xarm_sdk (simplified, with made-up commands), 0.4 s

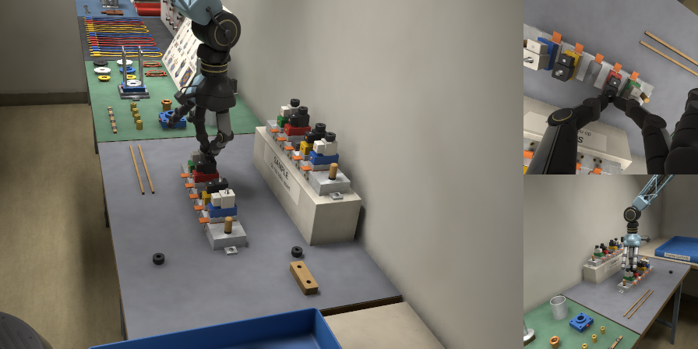R 630 -297 140, 2 2 -100, 0 100 2, 8, tips 0 -17 176, 30 125 157, 0 15 178, -30 125 157. Camera -73 -1199 681, 62 63 -47, 74 -66 9
arm.set_servo_cartesian([630.0, -297.2, 139.8, 178.6, 0.9, 179.8])
arm.set_gripper_position(45)
arm.move_thumb(0.0, -16.6, 175.6)
arm.move_index(30.3, 124.6, 157.1)
arm.move_middle(0.0, 14.8, 178.2)
arm.move_ring(-30.3, 124.7, 156.8)

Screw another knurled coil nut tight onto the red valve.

arm.set_servo_cartesian([628.8, -297.0, 139.8, 178.9, 0.3, 228.0])
arm.set_gripper_position(48)
arm.move_thumb(0.0, -16.7, 175.5)
arm.move_index(30.3, 125.1, 157.1)
arm.move_middle(0.0, 15.1, 178.0)
arm.move_ring(-30.3, 124.4, 157.2)
